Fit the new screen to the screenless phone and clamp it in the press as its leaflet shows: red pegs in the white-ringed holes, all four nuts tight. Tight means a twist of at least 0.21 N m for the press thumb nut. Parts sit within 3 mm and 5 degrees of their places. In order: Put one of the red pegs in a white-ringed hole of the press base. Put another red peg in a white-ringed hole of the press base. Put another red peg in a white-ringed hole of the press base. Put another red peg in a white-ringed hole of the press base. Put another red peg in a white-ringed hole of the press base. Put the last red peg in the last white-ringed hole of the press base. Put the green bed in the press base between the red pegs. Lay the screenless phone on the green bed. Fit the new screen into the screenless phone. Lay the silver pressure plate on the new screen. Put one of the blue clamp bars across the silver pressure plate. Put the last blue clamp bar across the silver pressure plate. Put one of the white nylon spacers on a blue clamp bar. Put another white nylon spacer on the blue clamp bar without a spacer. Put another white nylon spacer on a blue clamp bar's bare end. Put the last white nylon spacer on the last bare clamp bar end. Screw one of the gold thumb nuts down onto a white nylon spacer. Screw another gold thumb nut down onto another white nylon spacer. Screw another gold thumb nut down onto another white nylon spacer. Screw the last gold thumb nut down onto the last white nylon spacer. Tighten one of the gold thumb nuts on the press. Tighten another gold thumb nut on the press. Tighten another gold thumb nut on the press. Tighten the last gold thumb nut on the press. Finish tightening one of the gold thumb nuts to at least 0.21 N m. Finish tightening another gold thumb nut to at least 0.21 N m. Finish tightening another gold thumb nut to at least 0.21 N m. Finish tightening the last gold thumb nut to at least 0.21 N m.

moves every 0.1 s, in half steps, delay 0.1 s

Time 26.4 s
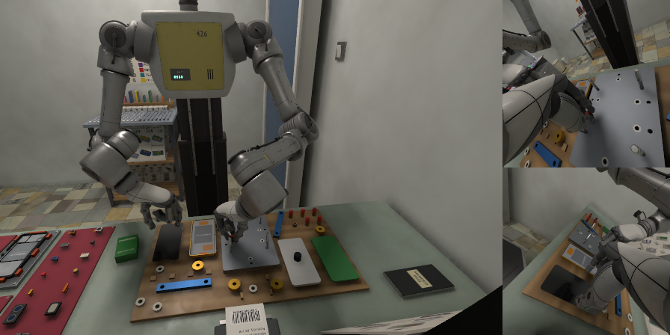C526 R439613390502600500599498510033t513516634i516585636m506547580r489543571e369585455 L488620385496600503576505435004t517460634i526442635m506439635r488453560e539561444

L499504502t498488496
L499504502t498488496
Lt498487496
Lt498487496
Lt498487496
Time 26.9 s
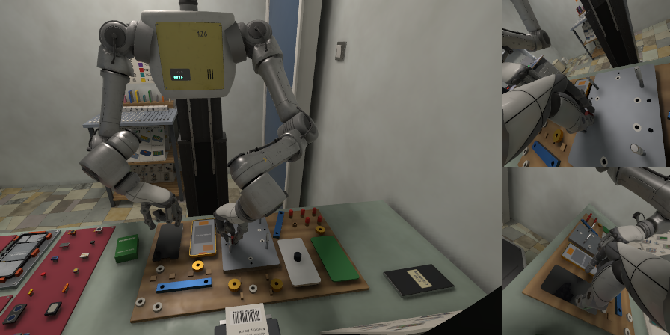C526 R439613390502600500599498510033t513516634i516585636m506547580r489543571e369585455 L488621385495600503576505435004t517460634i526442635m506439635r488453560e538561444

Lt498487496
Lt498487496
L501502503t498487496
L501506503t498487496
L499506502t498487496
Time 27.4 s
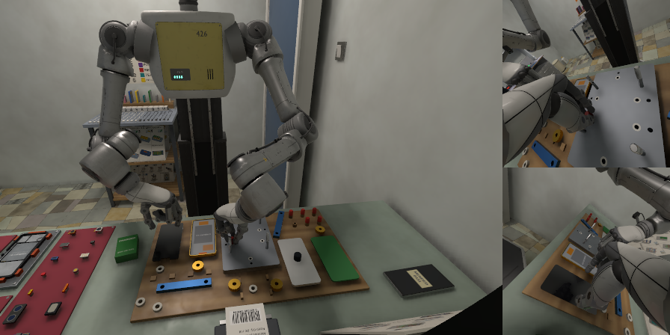C526 R439613390502600500599498510033t513516634i516585636m506547580r489543571e369585455 L488621385495600503576505435004t517460634i526442635m506439635r488453560e538562444

L499504502t498490497i498504498m500504498
Lt499497499i499501499m500502499
L501498503t500501500i501500500m500499500
Li501500500
Lt500501500i500499500m500499500
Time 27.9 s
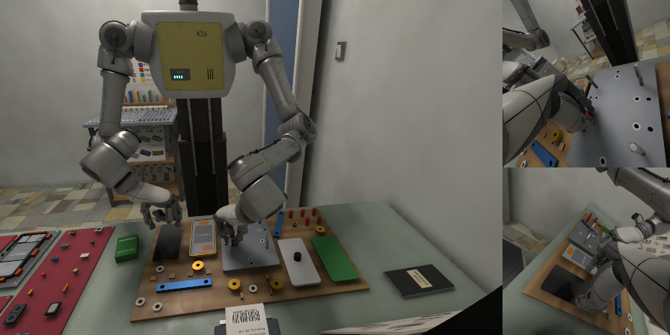C526 R439613390502600500599498510033t513516634i516585636m506547580r489543571e369585455 L488622385495600503576505435006t516462634i527441635m506437635r488453560e538562444

Lm500499500
Lt500503500i500497500m500497500
Lt499507500i501490500m500493500r500502503
Li500490500m500493500r500501505
Lt499503500i499493500m500496500r501501506
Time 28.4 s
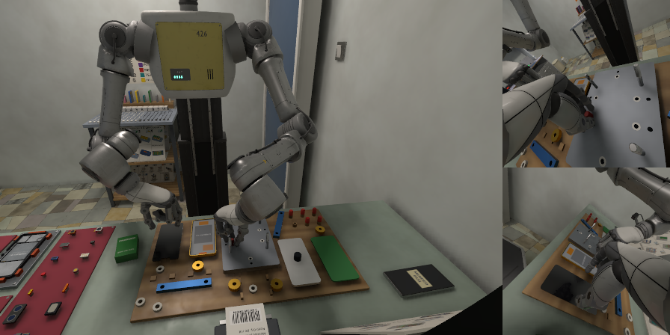C526 R439613390502600500599498510033t513516634i516585636m506547580r489543571e369585455 L488622385495600503576505435017t516467634i527435635m506432635r488454562e538562444

Lr501501506
Lr500501505
L501494503r500502504
L501478503r500501503
L506460506500498500500
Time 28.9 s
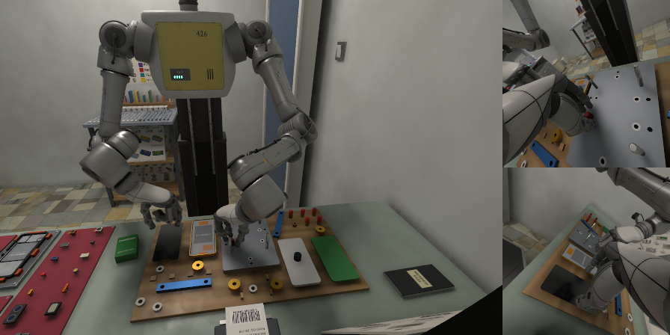C526 R439613390502600500599498510033t513516634i516585636m506547580r489543571e369585455 L488622385496600503576505435022t515468634i526430635m506430635r489456570e538562444

L527452524500490500500m501501500
L555456544500480500500
L574464559502474501500
L582470564502470501500
L583474567502468501500
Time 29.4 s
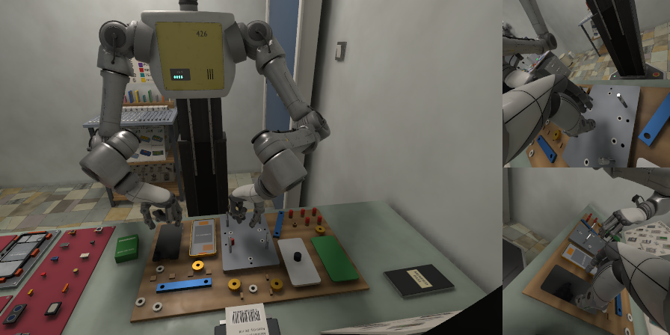C526 R439613390502600500599498510033t513516634i516585636m506547580r489543571e369585455 L500611394495600502585505447022t515468634i526430635m507431635r489456571e551563454

L581476566502468501500
L581476566502470501500
L582476564502470501500
L583474567503470502500
L580480565504470500500
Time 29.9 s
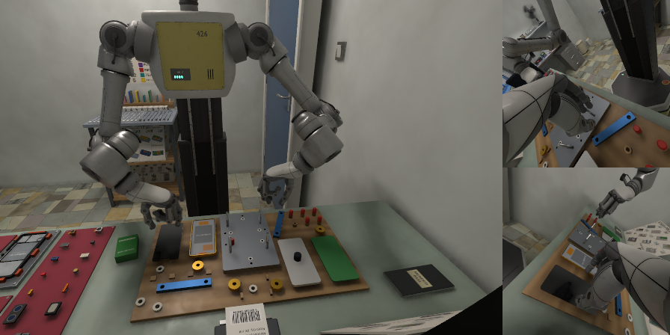C526 R439613390502600500599498510033t513516634i516585636m506547580r489543571e369585455 L522604411494600500596506473022t515468634i526430635m507431635r489456571e569562481

L565500554503474499500e526492583
L550526541500480500500
L527550524
L511560509
L501554503501500498500
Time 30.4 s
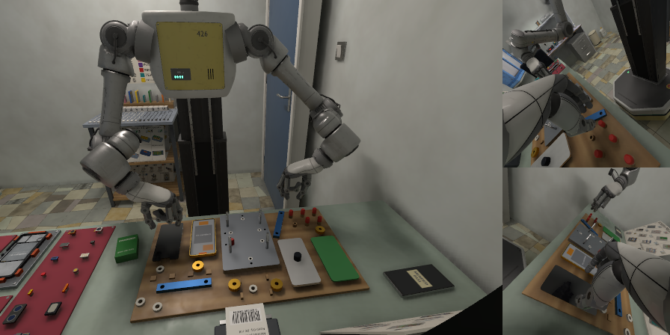C526 R439613390502600500599498510033t513516634i516585636m506547580r489543571e369585455 L535610422493600500599507490022t515468634i526430635m507431635r489456571e575561500

L497542501
L498524503
L498510503
hold
hold
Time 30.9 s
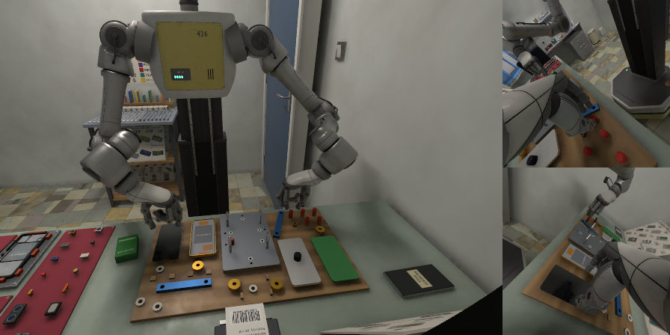C526 R439613390502600500599498510033t513516634i516585636m506547580r489543571e369585455 L536618422494600501599506490022t515468634i526430635m507431635r489456571e573563501

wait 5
L497498501
hold
hold
hold
L497506501
L497514501
L497520501
L497520501
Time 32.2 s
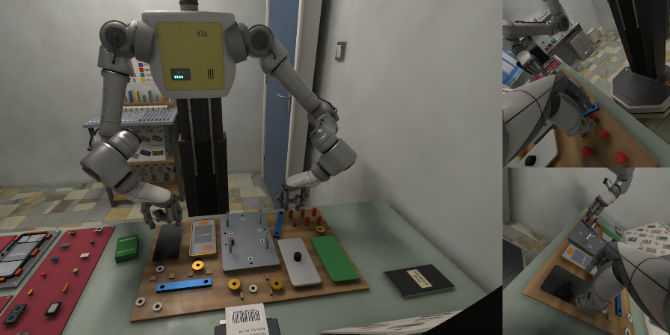C526 R439613390502600500599498510033t513516634i516585636m506547580r489543571e369585455 L535620421494600501599506490022t515468634i526430635m507431635r489456571e572564500

L497516501
L499508502
L499502502
hold
Lt500498500i500501500m500501500
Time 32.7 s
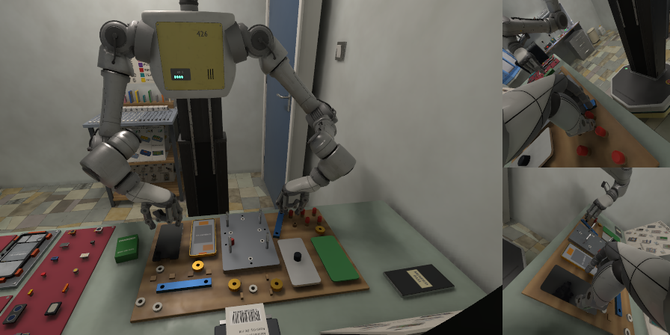C526 R439613390502600500599498510033t513516634i516585636m506547580r489543571e369585455 L535624421494600501599506490022t515468634i526430635m507431635r489456571e571565500

Lt501495500i500505500m500505500
Lt501495500
Lt501495500i500505500m500505500
Lt501495500i500505500m500505500
Lt501496500i500505500m500505500
Lt500501500i500505500m499500500
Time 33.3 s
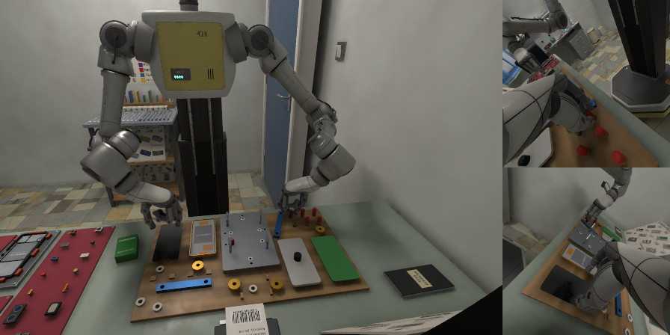C526 R439613390502600500599498510033t513516634i516585636m506547580r489543571e369585455 L535624421494600501599506490009t516462635i526437635m507437635r489456571e571565500

Lt500497499i499501499m499502499
Lt501491497i499503498m499504498r500500499
Lt501487496i499503498m500505498r500500497
Lt501490497
L499496502t501490497i499505499r500500497
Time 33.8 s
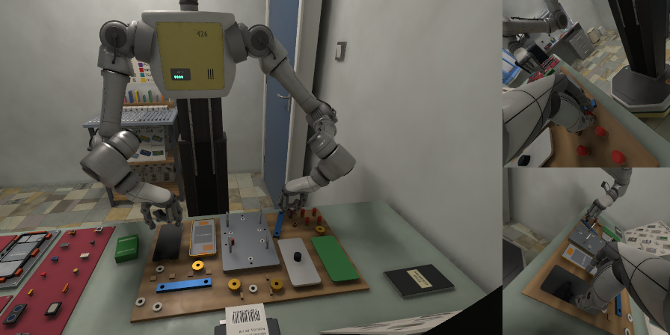C526 R439613390502600500599498510033t513516634i516585636m506547580r489543571e369585455 L535624421494600501599506490006t517460634i526438635m506439635r489456570e571565500

L497492501t501491497r500500497
L495484497t501491497r500500497
L489476491t501491497r500500497
L474480469500502500500t500491497r500499497
L458486447500504500500t500491497r500499497
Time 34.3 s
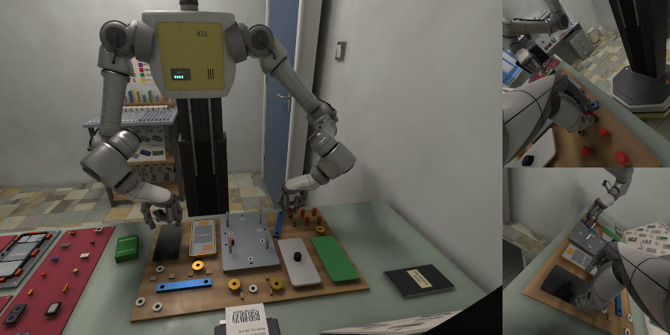C526 R439613390502600500599498510033t513516634i516585636m506547580r489543571e369585455 L535621420494600501599506490005t517460634i526439636m507439635r489456565e572564499

L446490432500506500500t500491497m500505498r500499497
L441488429500506500500t500491498
L439488428500506500500t500490497r500499498
L439488428t501489497i498506498
L443488430497504501500t501487495i498507497m499506497r500498499
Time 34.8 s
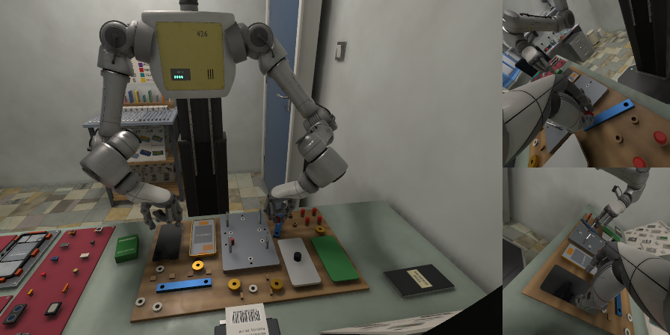C526 R439613390502600500599498510033t513516634i516585636m506547580r489543571e369585455 L521618403494600502599506485005t517460634i526439636m507439635r489455561e565566480

L449490434497506501500t501486495
L464500456t501487495
L480512480t501487496
L492512495t500487496
L498504499t500492497i499505498m500504498
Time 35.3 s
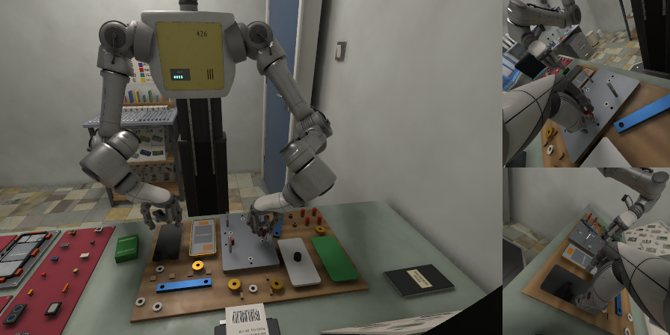C526 R439613390502600500599498510033t513516634i516585636m506547580r489543571e369585455 L510618389494600502598507482005t517459634i525438635m506439635r489453560e556566464

L500500500t500492497
Lt500492497
Lt500491498
Lt500491498
Lt500491498
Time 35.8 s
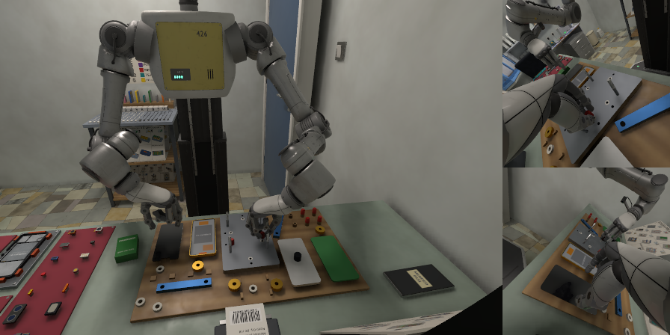C526 R439613390502600500599498510033t513516634i516585636m506547580r489543571e369585455 L510619388494600501598506482005t517460634i525439635m506439635r489453560e555566464

Lt500491497
Lt500491497
Lt499491497
Lt499491497i499505499
L497498501500500496500t499491497
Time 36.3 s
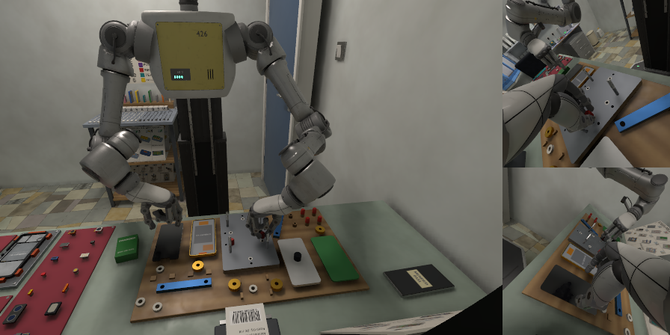C526 R439613390502600500599498510033t513516634i516585636m506547580r489543571e369585455 L510619388494600501598506482005t517460634i525439635m506439635r489453560e555566464

L497500501502500494500t499491497
Lt499491497
Lt499491497m500503499
L499502502t499491497
L499504502t499491497
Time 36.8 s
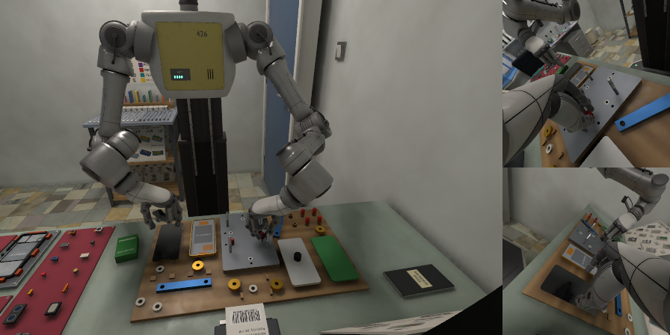C526 R439613390502600500599498510033t513516634i516585636m506547580r489543571e369585455 L510620388496600502598504482005t517460634i526439636m506439635r489453560e555566463

L499504502t499491497
L499504502t499491497
Lt499491497
Lt498491497
Lt498491497
Lt498491497i499505498
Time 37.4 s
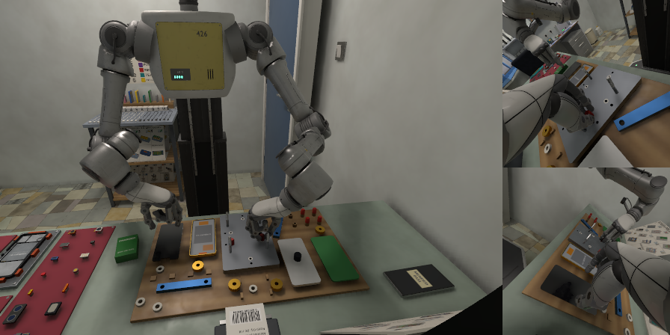C526 R439613390502600500599498510033t513516634i516585636m506547580r489543571e369585455 L510621388496600502598504482005t517460634i526438636m506439635r489453560e555566463

L499500502t498491497
L499502502t498491497
L498506503t498491497
Lt498491497
L499502502t498494498i499504499
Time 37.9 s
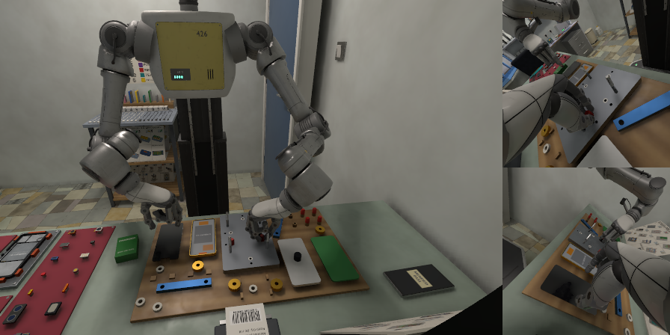C526 R439613390502600500599498510033t513516634i516585636m506547580r489543571e369585455 L510622388496600502598504482005t517460634i526439635m506439635r489453560e554566463

Lt499498500i500501500m500501500
L499500502t500501500i500499500m500499500
hold
Li500499500m500499500
Lt500501500i500499500m500499500
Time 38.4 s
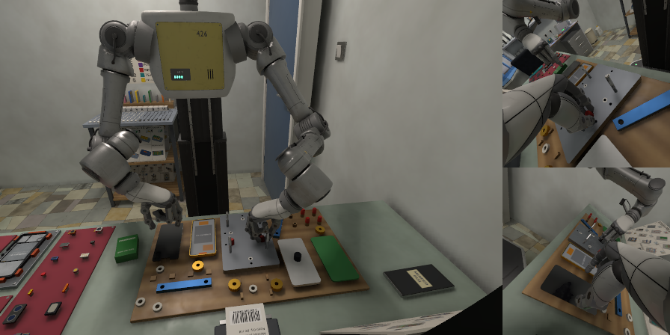C526 R439613390502600500599498510033t513516634i516585636m506547580r489543571e369585455 L510623388496600502598504482008t516462634i526437636m506438635r489453560e554566463

Lt500503500i500497500m500496500
Lt499507500i500493500m500492500r500502503
Lt499506500i500494500r500503507
Lm501496500r500503507
Lr500501506
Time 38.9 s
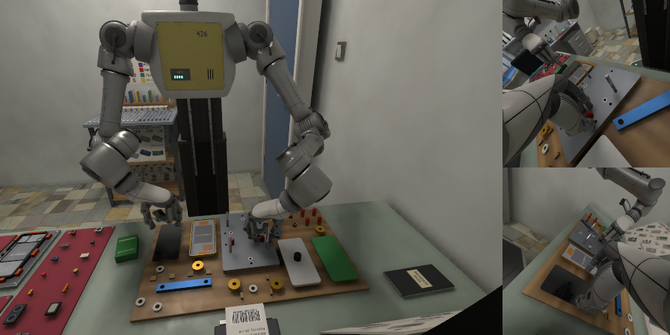C526 R439613390502600500599498510033t513516634i516585636m506547580r489543571e369585455 L510623388496600502598504482022t515468634i526431636m506430635r489456565e554566463

Lr500500503
L501494503r500500503e492502497
L501476503r500500504
L502458504500498500500r500501503
L519462515500488500500
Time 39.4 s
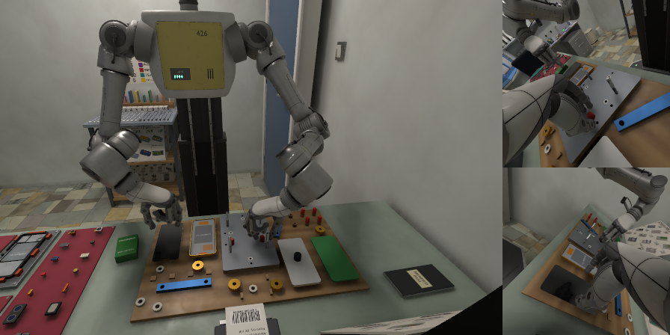C526 R439613390502600500599498510033t513516634i516585636m506547580r489543571e369584455 L510619388496600502598504482023t515469634i526430636m507430635r489456571e554567464

L539476527500474500500r500500499
L553488536499464502500r500500499
L556494538499462502500
L558500539499462502500
L558500539500462500500
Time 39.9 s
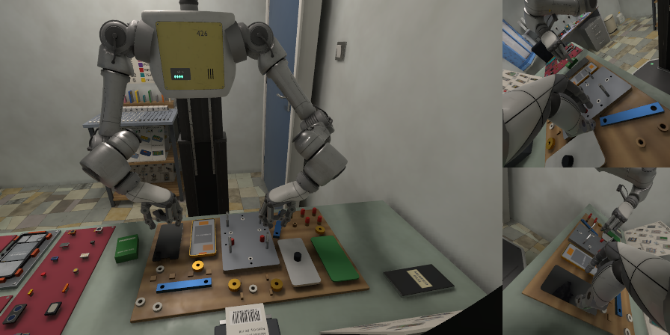C526 R439613390502600500599498510033t513516634i516585636m506547580r489543571e369585456 L522615396496600500600504509023t515469634i526430636m507430635r489457571e562567478

L556500538500462500500
L556500538499462502500
L556500538499460502500e505508577
L555498540500460500500e500508574
L554498539500462500500e498506570
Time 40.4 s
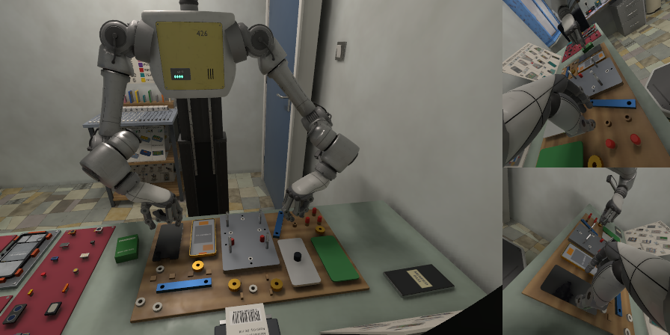C526 R439613390502600500599498510033t513516634i516585636m506547580r489543571e369585455 L537615405495600498590506544023t515469634i526430636m507430635r489457571e566569499

L551500535498466499500
L536510525500476500500
L519518515500486500500
L506514506
L501506503
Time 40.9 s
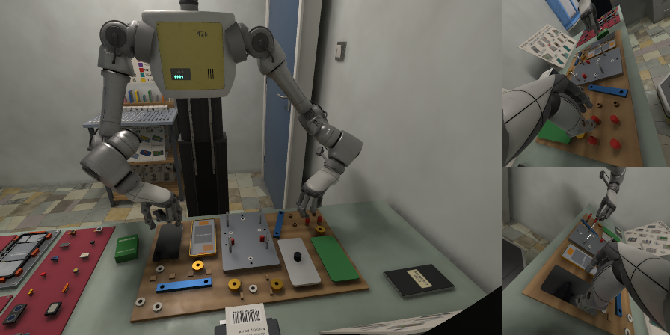C526 R439613390502600500599498510033t513516634i516585636m506547580r489543571e369585455 L547618412495600496577506563023t515469634i526430636m507430635r489457571e565570513

hold
hold
hold
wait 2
L496506502500498500500
L496516502
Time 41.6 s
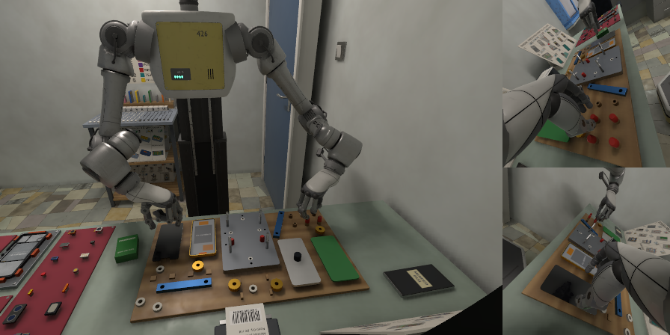C526 R439613390502600500599498510033t513516634i516585636m506547580r489543571e369585455 L548618412495600496577506563023t515469634i526430636m507430635r489457571e565570514

L498520503
L499520502
L499514502
L499508502
hold
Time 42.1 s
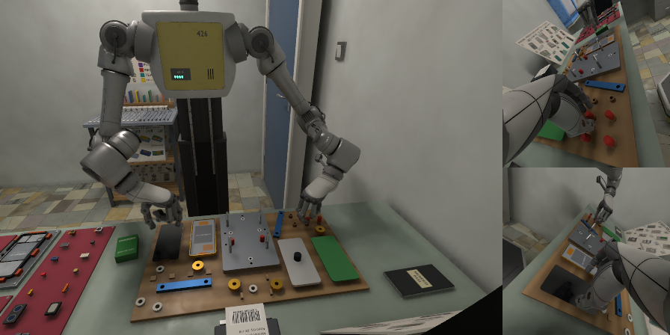C526 R439613390502600500599498510033t513516634i516585636m506547580r489543571e369585455 L547623412495600496577506564023t515469634i526430636m507430635r489457571e564571514

L497500501
Lt500498500i500503500m500501500
Lt501495500i500506500m500505500
Lt501495500
Lt501495500i500506500m500505500
Lt501495500i500506500m500505500
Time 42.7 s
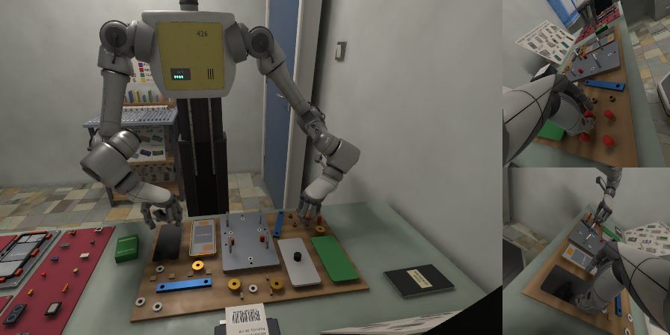C526 R439613390502600500599498510033t513516634i516585636m506547580r489543571e369585455 L547624412495600496577506564014t516465634i526435636m507434635r489457571e563572514

Lt501496500i500506500m500505500
Lt500498500i500507500m500505500
Lt500496499i499503499m500501499
L499498502t501490497i498504498m499503498r500500498
Lt502484495i498505497m499505497r500500497
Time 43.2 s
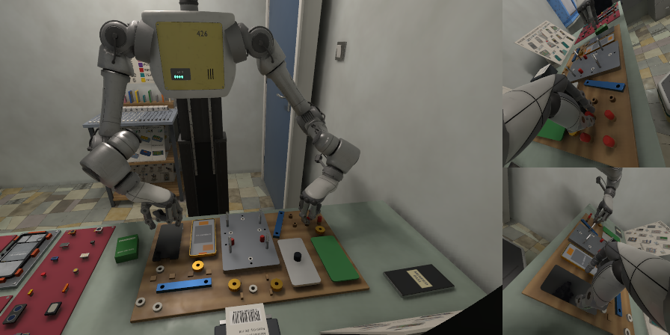C526 R439613390502600500599498510033t513516634i516585636m506547580r489543571e369585455 L547624412495600496577506564007t516462635i526442637m507438636r489457571e563572514

Lt501487495i499505497r500500497
L499496502t501491497i499505498m500504498r500500497
L497492501t500492497m500505498r500500497
L494482498t500492498r500500497
L487472491t500492497r500500497
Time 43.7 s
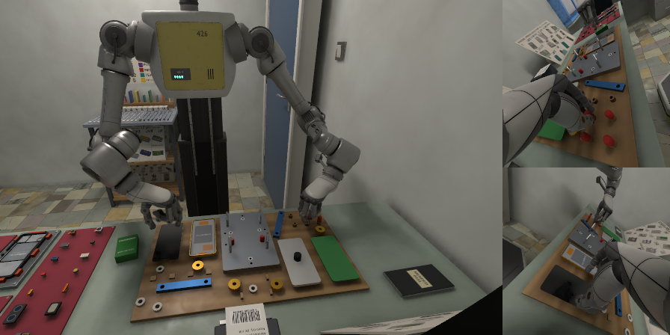C526 R439613390502600500599498510033t513516634i516585636m506547580r489543571e369585455 L547623412495600496577506564005t517460634i526441636m507438635r489457567e564572514

L463466472t500491497r500499497
L443464452t500491497i499504498m500504498r500499497
L431462441t500491497e477518436
L427460439t500491498r500499498e471518430
L426460438t500492498
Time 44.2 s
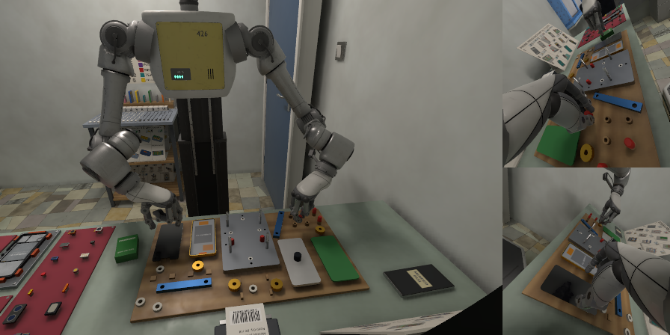C526 R439613390502600500599498510033t513516634i516585636m506547580r489543571e369585455 L537615403495600497577506564005t517460634i526441635m507438635r489456562e562573505

L427460439t500492498r500499499
L427460439t500492497m500505498r500498499
L427460439t500492497
L426460438t500492497
L427462439t499492497e458500421
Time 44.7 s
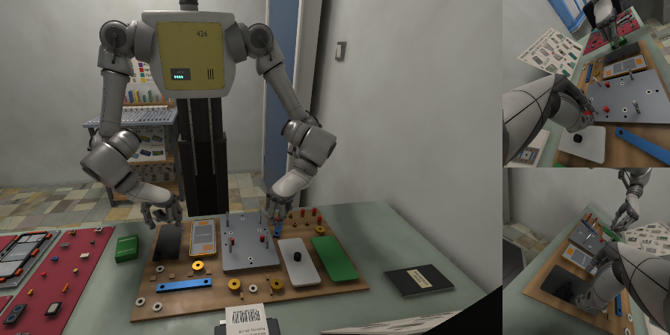C526 R439613390502600500599498510033t513516634i516585636m506547580r489543571e369585455 L518605386495600497577506564005t517460634i526441635m507438635r489453560e554575485

L431476444498500499500t499491497
L439496451t499491497
L461526468t499490497
L483552486t500489496i499505498m500506497
L496566500t500487496i498506498m500507497
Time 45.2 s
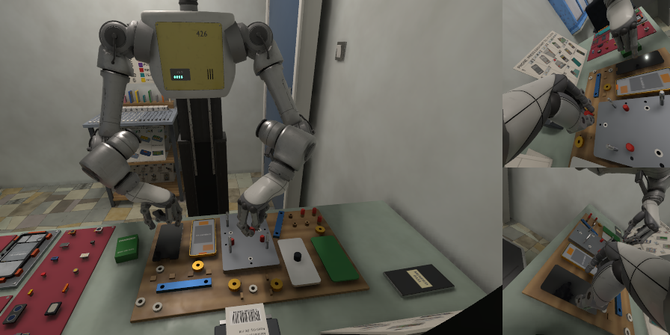C526 R439613390502600500599498510033t513516634i516585636m506547580r489543571e369585455 L502603372496600497577505564005t517460634i526441635m507438635r489453560e544575469

L501566503t500487496
L501554503t499488496
L501540503t499488496
L501522503t499488496
L501510503t499488496
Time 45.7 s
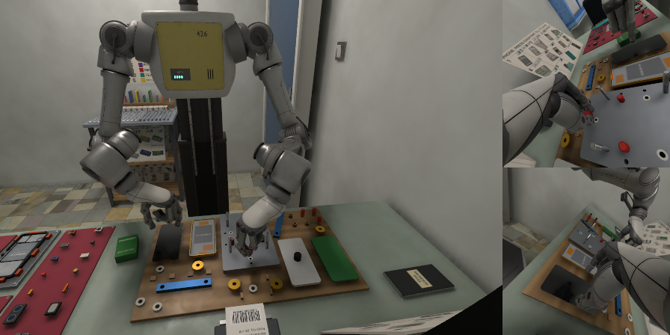C526 R439613390502600500599498510033t513516634i516585636m506547580r489543571e369585455 L501618371495600496577506564005t517460634i525441635m507438635r489453560e541578472

Lt499488496i499506498m499507497
Lt499488496
Lt499488496
Lt499488496
Lt499488496
Lt499488496
Lt499488496
Lt499488496
L498498503t498488496
L497500505497500498500t498488496
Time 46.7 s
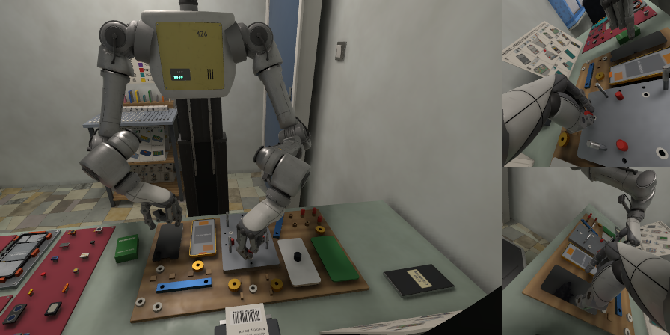C526 R439613390502600500599498510033t513516634i516585636m506547580r489543571e369585455 L501619371496600496577506564004t517460634i526441635m506438635r489453560e541578472

L497500505493500496500t498488496
L497500505493500496500t498488496
L498500503t498488496
L499504502t498488496
L499504502t498488496
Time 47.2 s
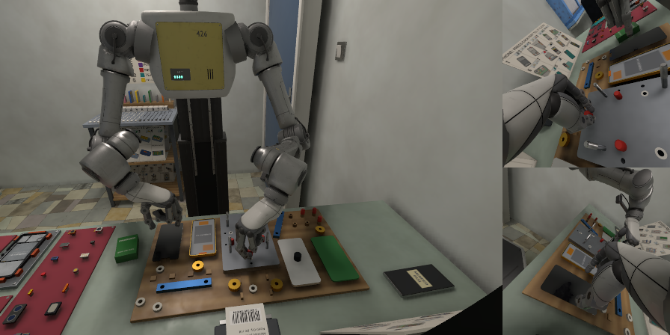C526 R439613390502600500599498510033t513516634i516585636m506547580r489543571e369585455 L501620372498600492577506563004t517460634i526441635m506438635r489453560e541579474

L499504502t498488496
L501504503t498488496
Lt498488496
L499500502t498488496
Lt498488496
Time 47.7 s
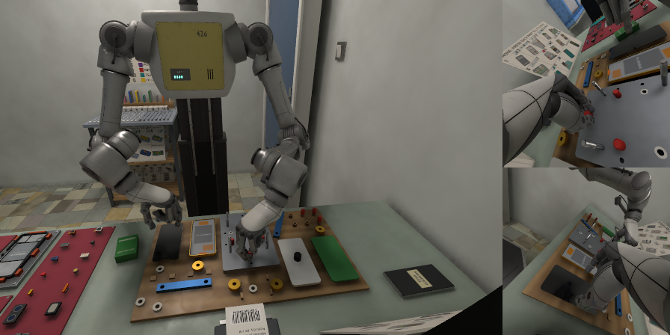C526 R439613390502600500599498510033t513516634i516585636m506547580r489543571e369585455 L501621372498600492577506563004t517460634i526441635m506438635r489453560e541579474

L499498502t497488496
Lt497488496
Lt497488496
L501498503t497488496
Lt497488496
Lt497488496
Lt497488496
Lt497488496
Lt497488496
L499500502t497488496
L499504502t497488496
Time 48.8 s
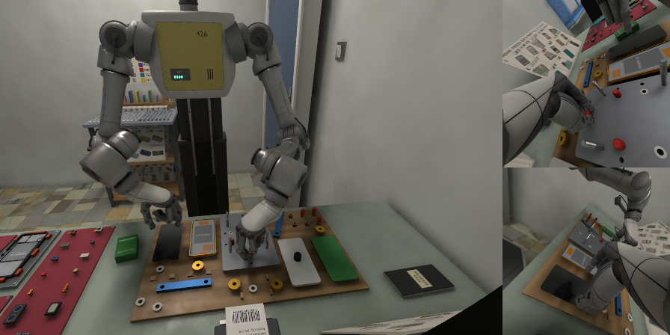C526 R439613390502600500599498510033t513516634i516585636m506547580r489543571e369585455 L501621372498600492577506563004t517460634i526441635m506438635r489453560e541579474

L501506503t496488496
L501504503t496488496
L499502502t498494498i499503499m500504498
Lt500501500i500501500m500501500
Li500499500m500499500
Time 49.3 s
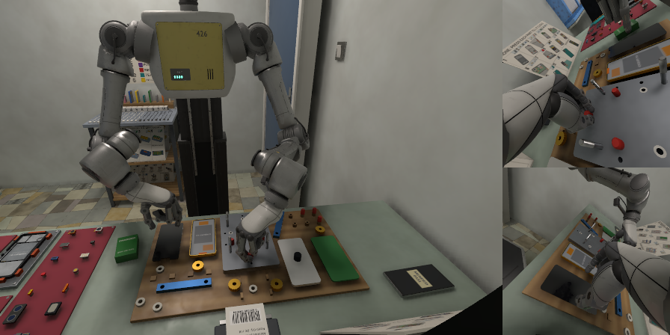C526 R439613390502600500599498510033t513516634i516585636m506547580r489543571e369585455 L501623372498600492577506563005t517460634i526441635m506438635r489453560e540579475

hold
Lt500500499i500498500m500499500
Lt500501500m500499500
Lt499505500i500494500m500495500
Lt499507501i500491500m500492500r500502505
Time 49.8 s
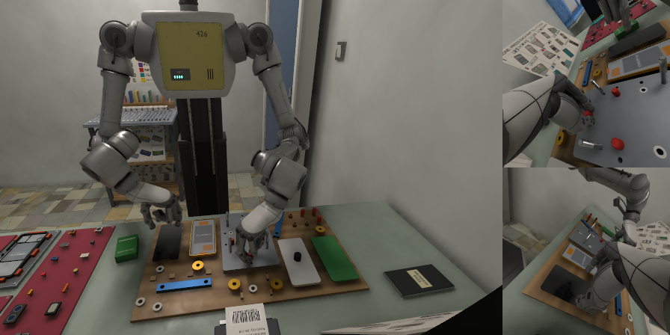C526 R439613390502600500599498510033t513516634i516585636m506547580r489543571e369585455 L501623372498600492577506563009t516462634i526439636m506436635r489453560e540579475

Lm500494500
Lm500498500r500501506
Lm500501500r500501506
Lt500502500r500501505
L501488503r500501504
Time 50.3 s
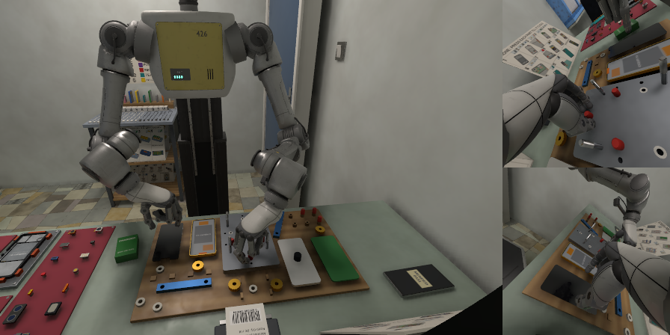C526 R439613390502600500599498510033t513516634i516585636m506547580r489543571e369585455 L501623372498600492577506563022t515468634i526430636m507430635r489455567e540579475

L501468503r500501502e500496493
L501444503t500499500e505494489
L501424503t500499500e512488484
L514426519e525488497
L536448544502500501500e536492525
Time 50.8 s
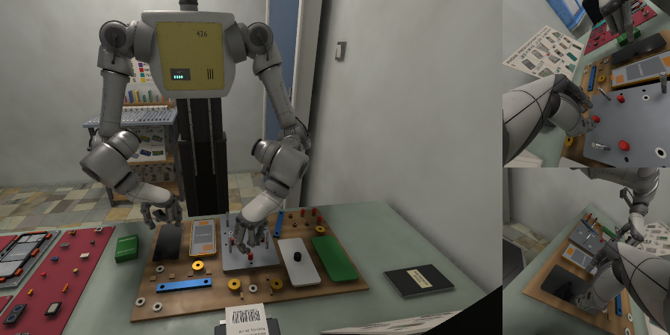C526 R439613390502600500599498510033t513516634i516585636m506547580r489543571e369585455 L501612372498600492577507563023t515469634i526430636m506430635r489457571e542578474

L555476566e543496551
L566498575503500502500e544498568
L570514580
L569518582
L567518581
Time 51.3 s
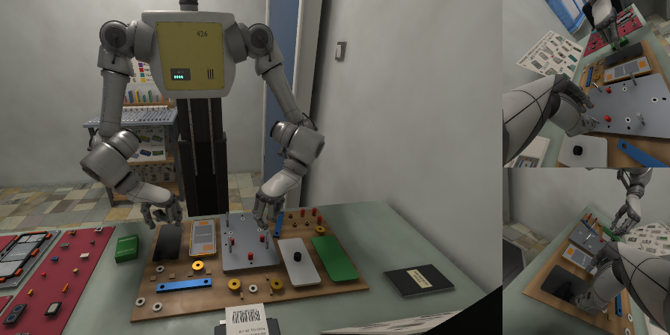C526 R439613390502600500599498510033t513516634i516585636m506547580r489543571e369585455 L515607388497600493577507564022t515469634i526430636m506430635r489457571e552577489

L567518581503500502500
L567518581e530482579
L568518579e526480578
L568518579502502501500e525476575
L565516580504502500500
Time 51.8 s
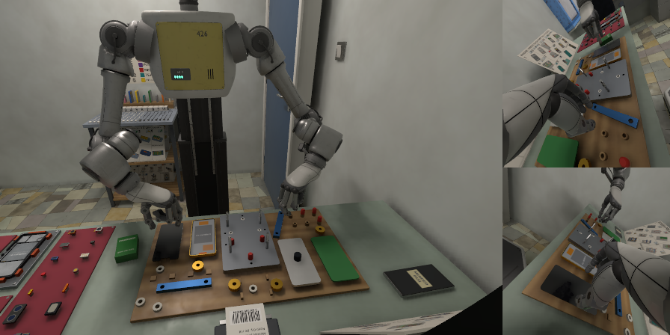C526 R439613390502600500599498510033t513516634i516585636m506547580r489543571e369585455 L534612409496600494577507564022t515469634i526430636m506430635r489457571e562573512

L553518565
L532522539
L514520519
L505512508
L501504503
